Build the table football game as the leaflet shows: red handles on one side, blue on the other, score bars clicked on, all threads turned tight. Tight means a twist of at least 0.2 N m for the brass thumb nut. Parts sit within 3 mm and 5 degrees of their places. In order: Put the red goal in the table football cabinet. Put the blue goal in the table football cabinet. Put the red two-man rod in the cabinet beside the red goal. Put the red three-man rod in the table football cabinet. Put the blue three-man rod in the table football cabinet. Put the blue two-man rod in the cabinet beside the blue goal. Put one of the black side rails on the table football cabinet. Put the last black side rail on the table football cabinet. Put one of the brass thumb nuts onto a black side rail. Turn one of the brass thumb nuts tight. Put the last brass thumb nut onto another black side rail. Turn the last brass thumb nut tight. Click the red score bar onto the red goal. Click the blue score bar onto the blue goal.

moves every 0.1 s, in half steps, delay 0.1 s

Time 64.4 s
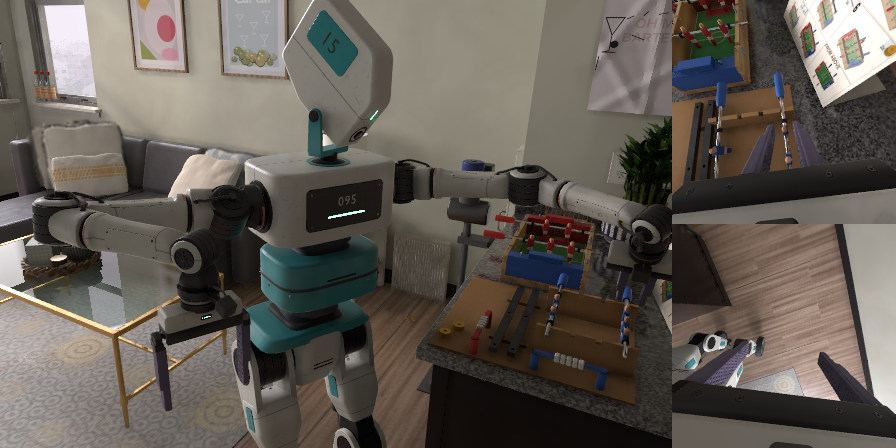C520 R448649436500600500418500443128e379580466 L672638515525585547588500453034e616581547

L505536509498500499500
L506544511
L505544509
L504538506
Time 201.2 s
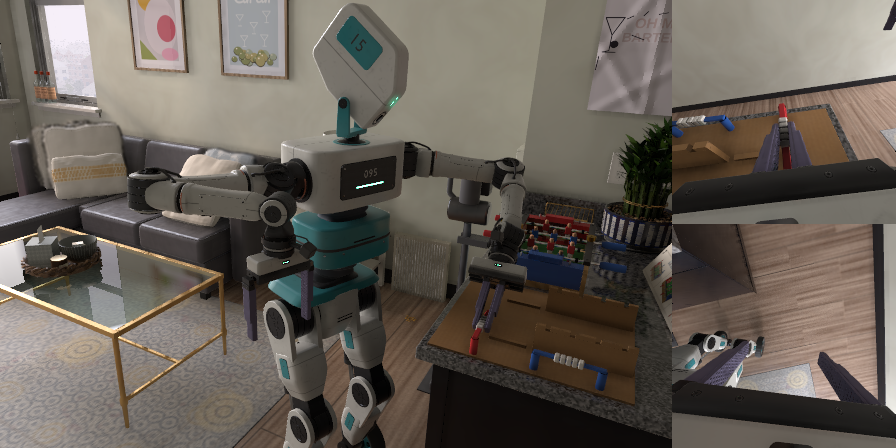C520 R473649492500600500425500434128e401580514 L586655507462558428412500547016e629593625

L500472500
L500446500
L500420500
L499404502
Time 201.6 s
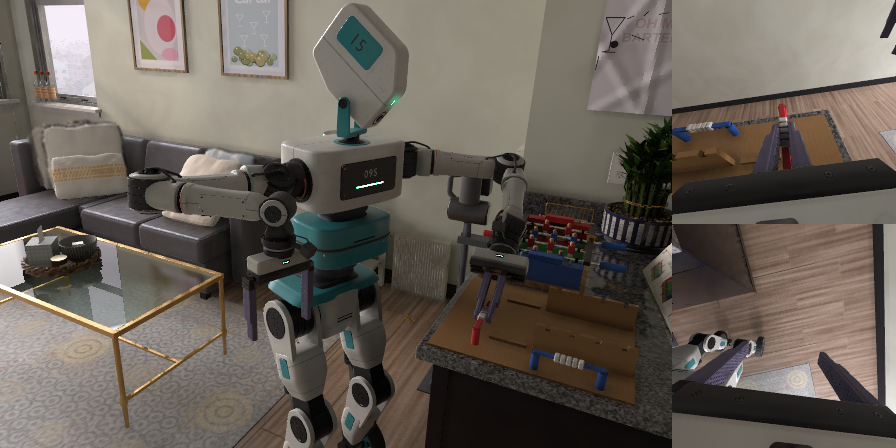C520 R473649492500600500425500434128e401580514 L587647507462558428411500547016e629589626

L507400509500498500500
L517410522500494500500
L533440549500486500500
L552472572500480500500
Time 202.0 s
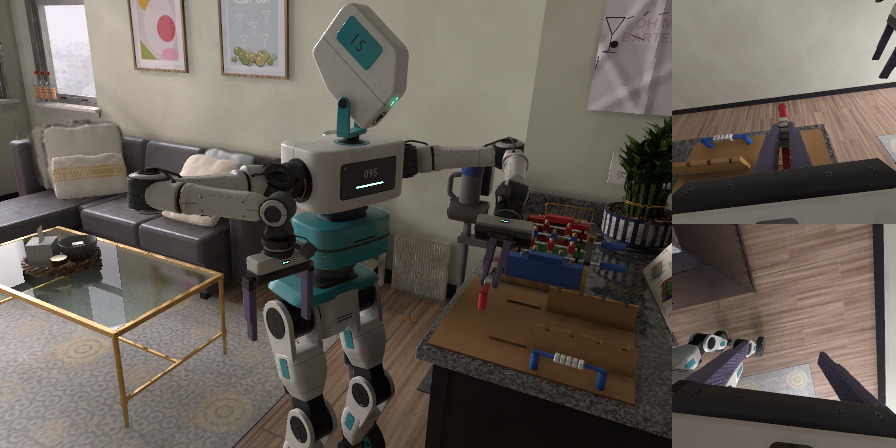C520 R473649492500600500425500434128e401580514 L589626511465558426410500543016e630579632

L560488584499476502500e496488607
L561494587501476503500e488498604
L562496585502476501500e482508603
L562498585503476499500
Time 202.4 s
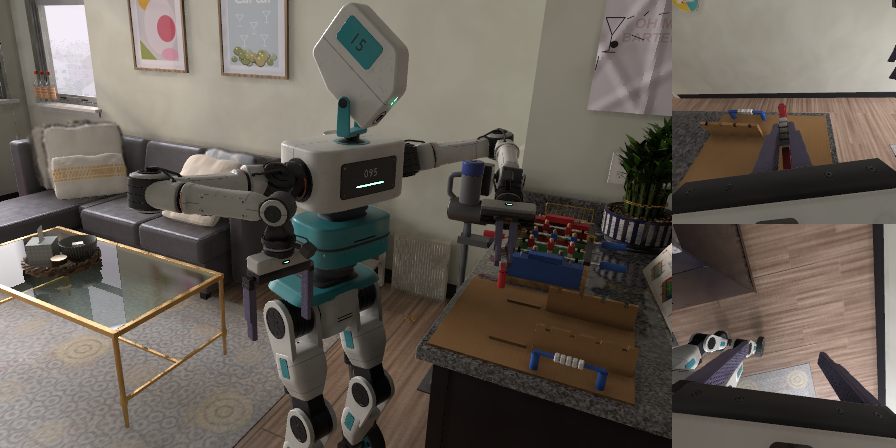C520 R473649492500600500425500434128e401580514 L604623532481557420403500523016e627577660

L561498587500476500500
L563498588500474500500
L563496588502474501500
L563496588502476501500
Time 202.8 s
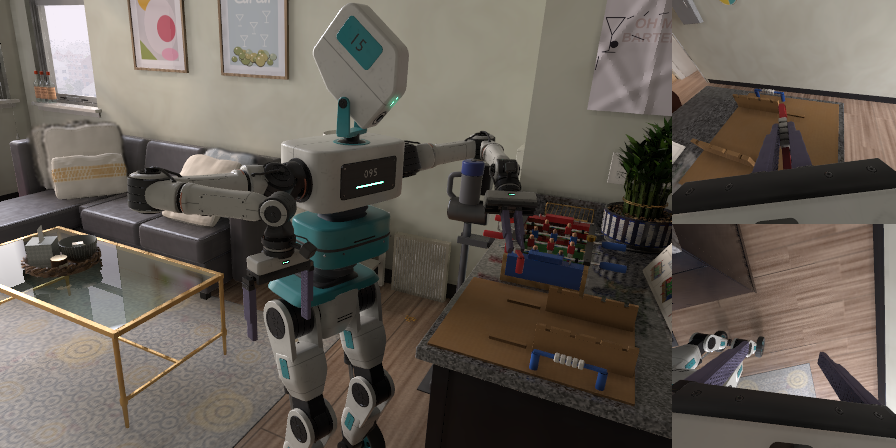C520 R473649492500600500425500434128e401580514 L618622552497557418400499504016e619585682

L563498588501476498500
L564500588501476498500
L564500588502474501500e437544560
L564500588502474501500e436546553
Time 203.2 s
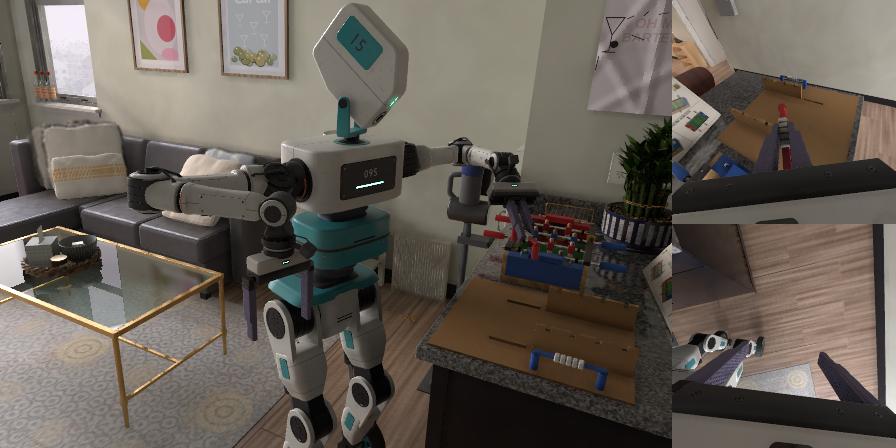C520 R473649492500600500425500434128e401580514 L630622569510557419401500487016e608592695

L562500589501476498500
L562500589501476498500
L564500590502474501500
L564500590502474501500e451528523
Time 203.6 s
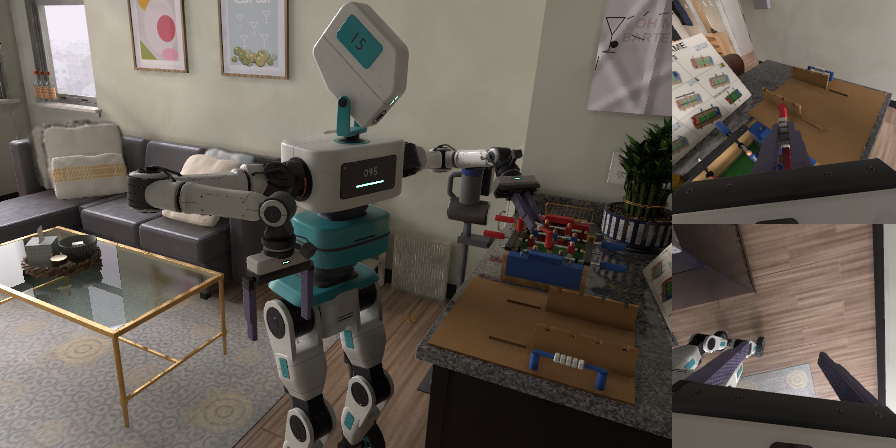C520 R473649492500600500425500434128e401580514 L644622589526557422405500468016e594600705

L562500589500474500500e453528519
L562498589500474500500e459520515
L562500589502474501500e467510512
L562502589502474501500e469510511
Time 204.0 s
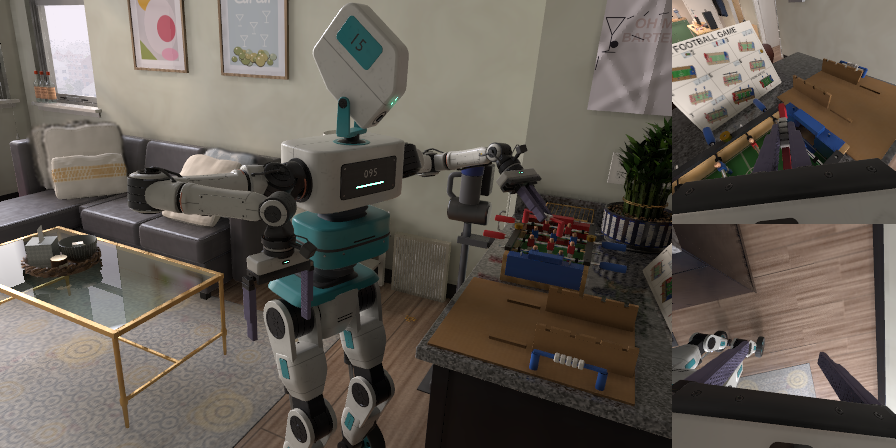C520 R473649492500600500425500434128e401580514 L658621610540558429413499450016e583606710

L561502591501476498500e473510508
L561500591501476498500e478508506
L561500591500474500500e482502506
L561500591500474500500e488502503
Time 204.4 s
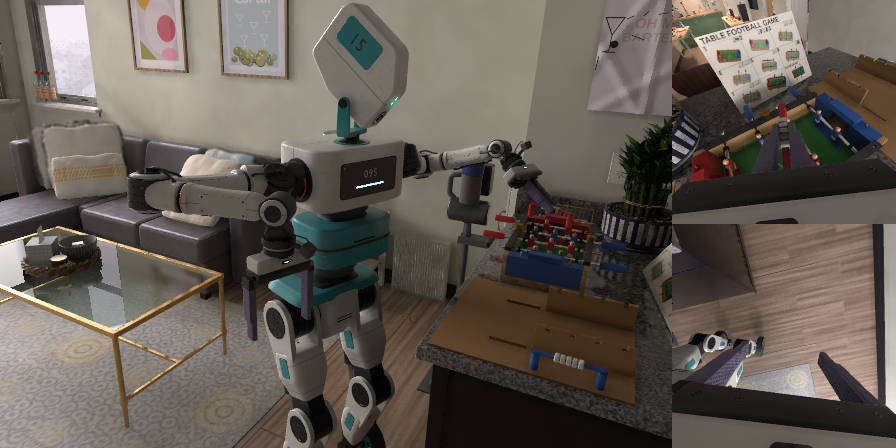C520 R473649492500600500425500434128e401580514 L671622630553558438424500435016e577608711

L558504592500474500500e493502501
L558502592501474498500e497500501
L560502593503474499500e502496501
L561502591502474501500e509492499
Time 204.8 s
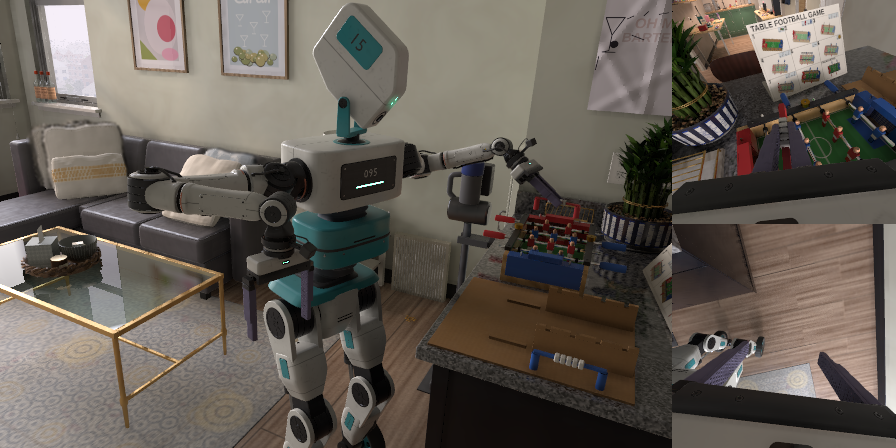C520 R473649492500600500425500434128e401580514 L685622651564558449438500421016e576608712

L558504588500474500500e512492498
L552508581501476498500e507496499
L534518554501484498500e503502499
L514526523
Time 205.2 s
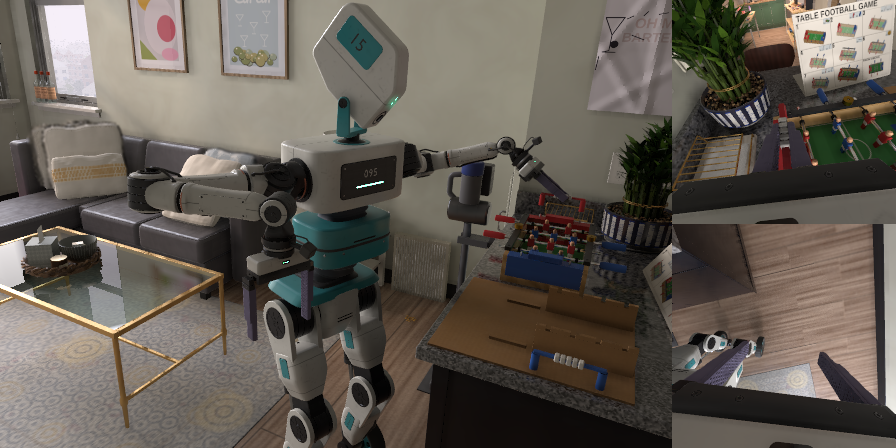C520 R473649492500600500425500434128e401580514 L697625670572558462453500411016e578607711

L503524508500498500500
L501516503500498500500
hold
hold
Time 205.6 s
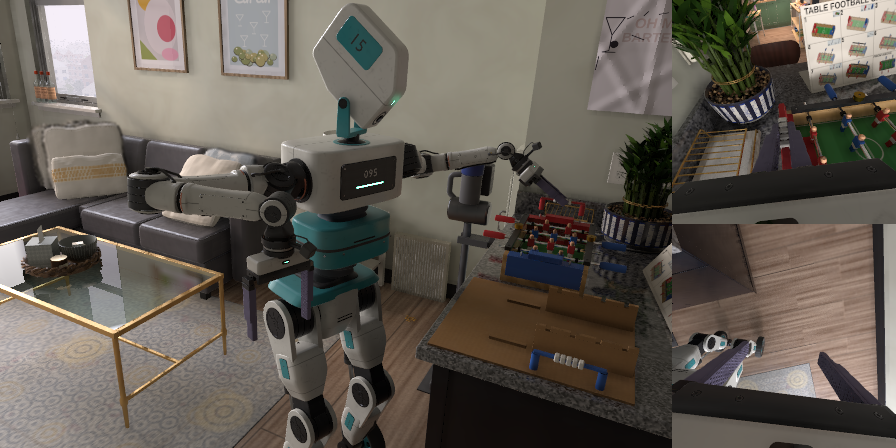C520 R473649492500600500425500434128e401580514 L698628671573558463455500411016e577608712

hold
L500510500
L501518498
L500518500501498498500
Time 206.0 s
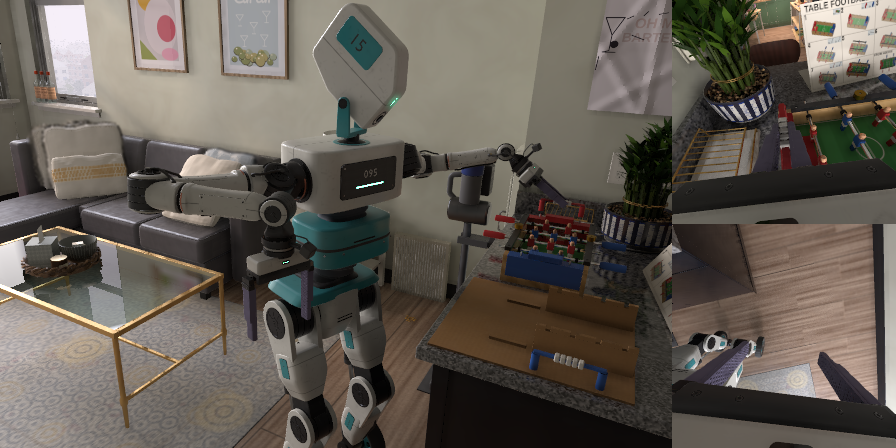C520 R473649492500600500425500434128e401580514 L698630671573558463455500411016e577608712

L498518499
L498516499
L501516498
L500514500
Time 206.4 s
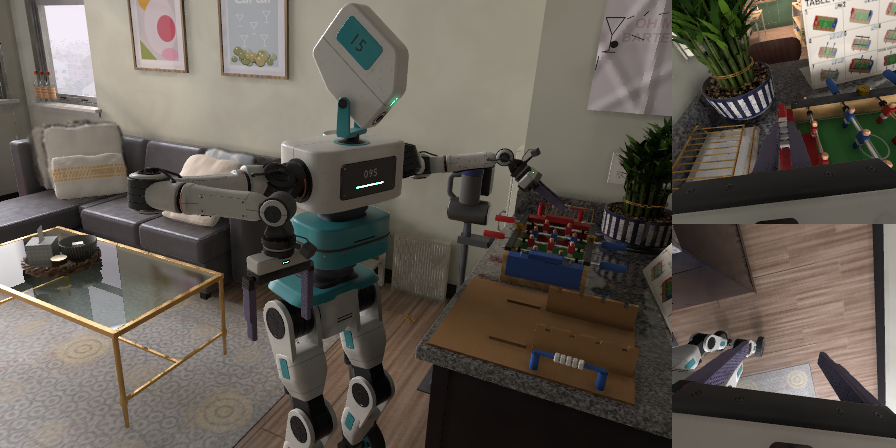C520 R473649492500600500425500434128e401580514 L698633671574557464455501410016e576609712

L500510500
hold
hold
L500510500501500503500e503506497
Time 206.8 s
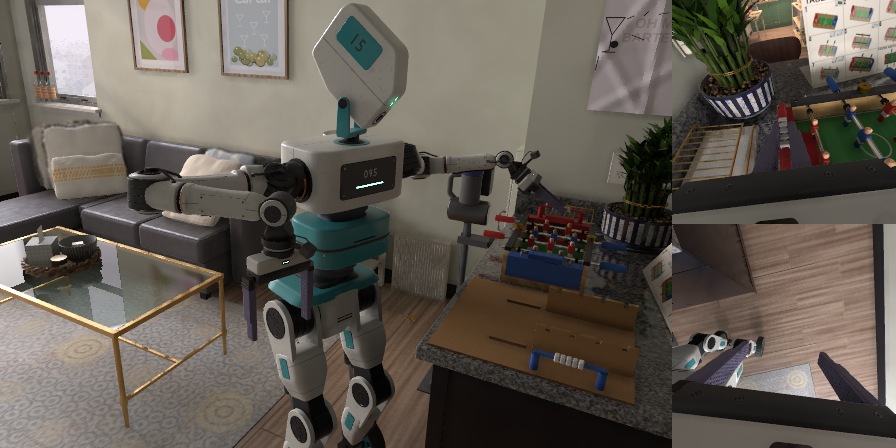C520 R473649492500600500425500434128e401580514 L698635671574557464455501410016e576609712

L500516500
L500522500502500505500
L500526500
L500528500
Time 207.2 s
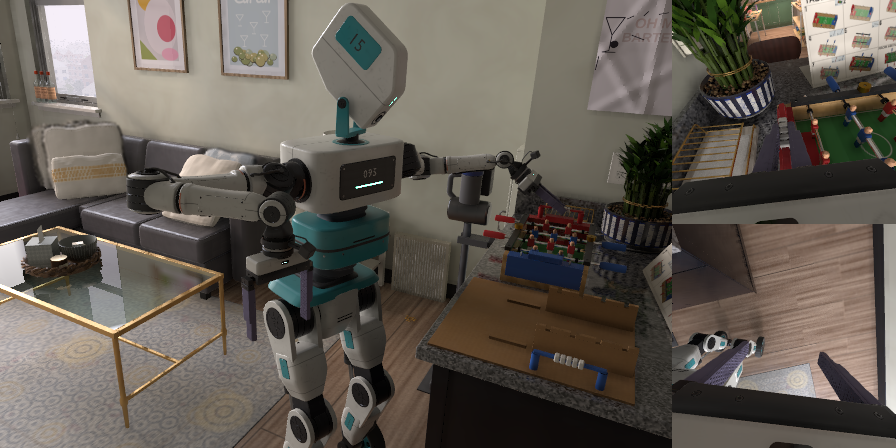C520 R473649492500600500425500434128e401580514 L698635671574557464455501411016e576610711

hold
hold
L500516500501500503500
L500508500
L500502500
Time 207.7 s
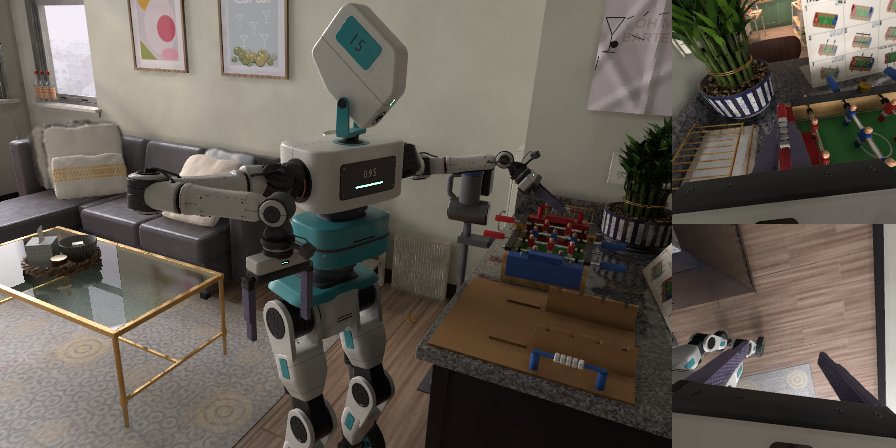C520 R473649492500600500425500434128e401580514 L698635671574557464455501411016e576610712

L500498500
L498498499500500500500
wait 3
L498500499502500501519
hold
hold
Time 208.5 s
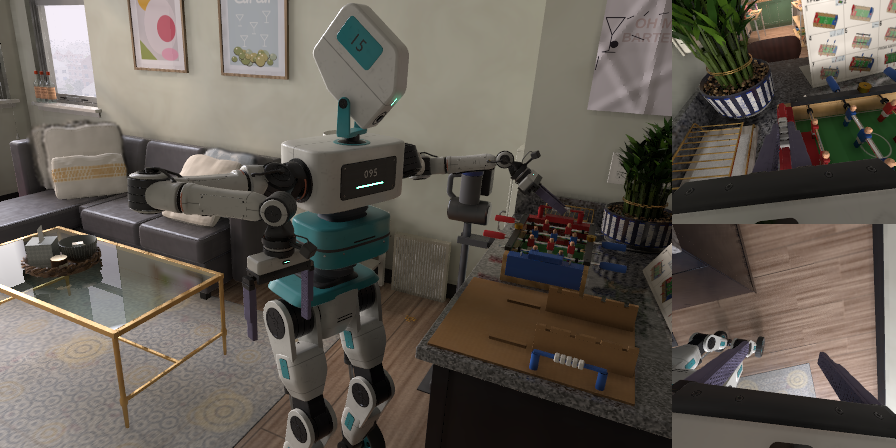C520 R473649492500600500425500434128e401580514 L698635671573557464455500411016e576609712

hold
hold
L500500500
L500496500
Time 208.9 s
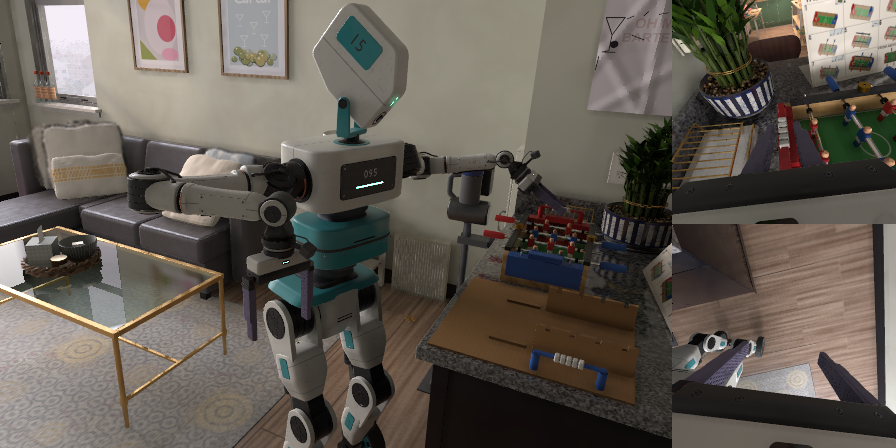C520 R473649492500600500425500434128e401580514 L697635671573558464455501411035e576609712

L497472501
L492448499500500500510e502494501
L476450470e495496502
L462462440e489496504
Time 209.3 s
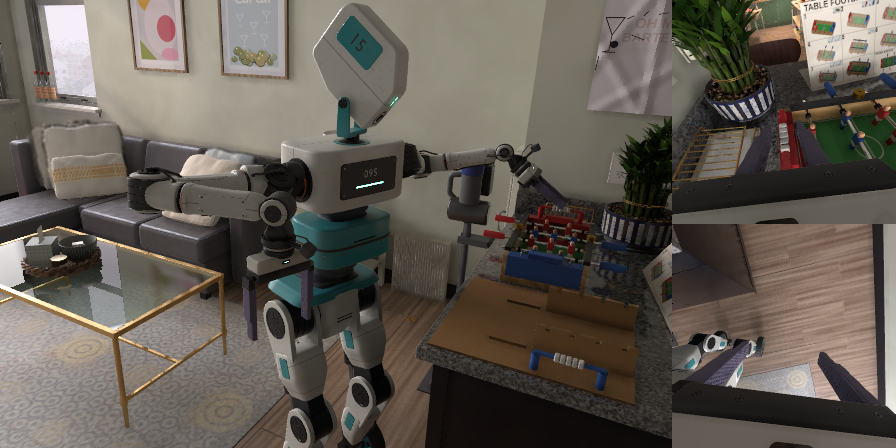C520 R473649492500600500425500434128e401580514 L695627668573558464455501411045e576608712

L460480420
L463492408498502499500
L464498402e512492498
L464498402e525496491
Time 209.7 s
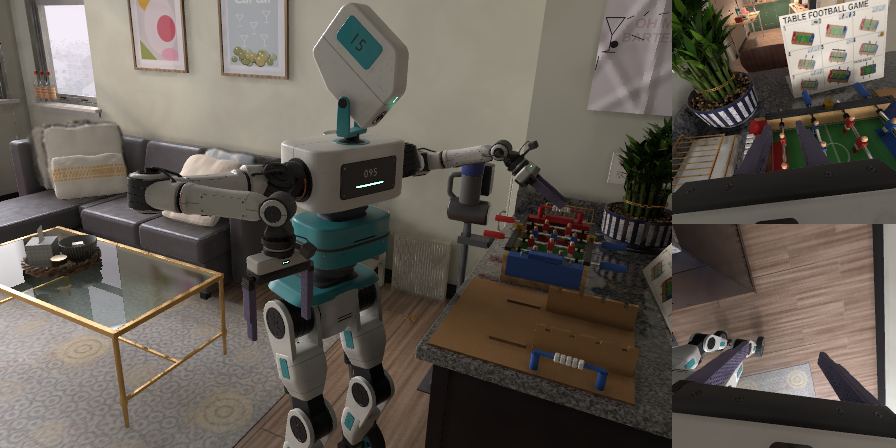C520 R473649492500600500425500434128e401580514 L686624649573557464455501411045e576606712

L464498400e533494490
L464498402e540490487
L464498402500502500500e548486484
L464500402e558480477
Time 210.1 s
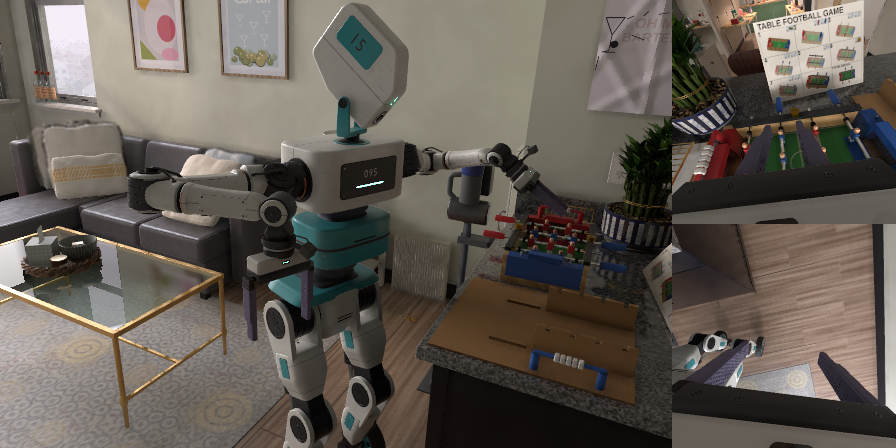C520 R473649492500600500425500434128e401580514 L678623627573557463455501411045e585604710

L464500402e565476471
L464500402
L464500402
L464500402
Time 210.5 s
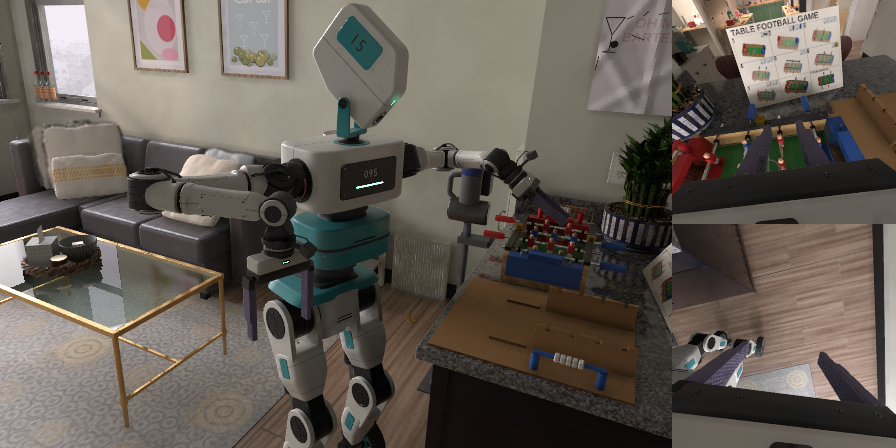C520 R473649492500600500425500434128e401580514 L670623605573557463454501411045e601596701

L462502401499502502500
L464502402
L463500404
L464500402e563446399
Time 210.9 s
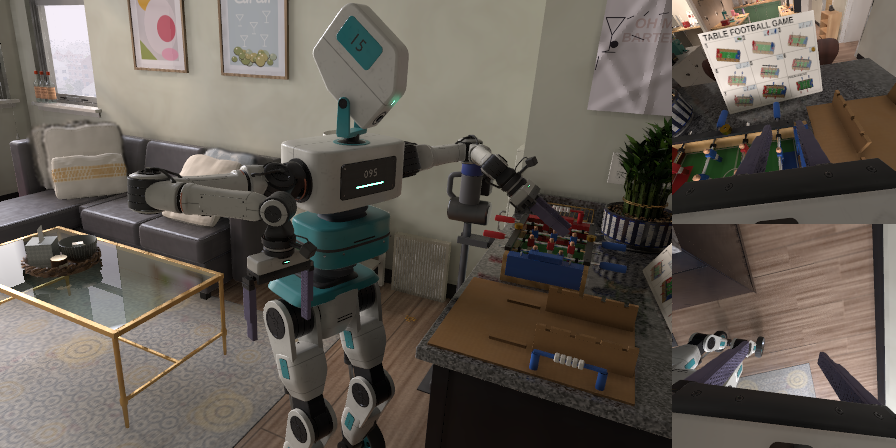C520 R473649492500600500425500434128e401580514 L662624583573558463454501411045e618585683

L464500402498502499500e551444391
L464500402e540452387
L464502402
L462504401
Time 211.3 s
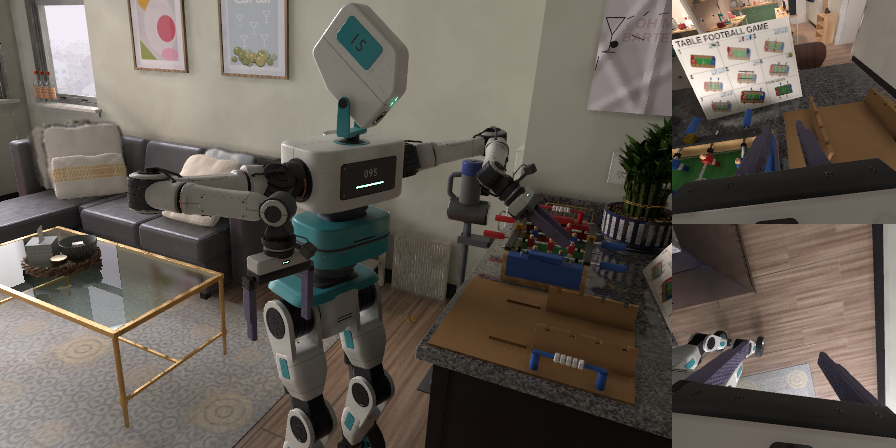C520 R473649492500600500425500434128e401580514 L655624563573557462453500412045e626576664

L462502401
L464502402500502500500
L463504404e492486392
L463502404e484488395
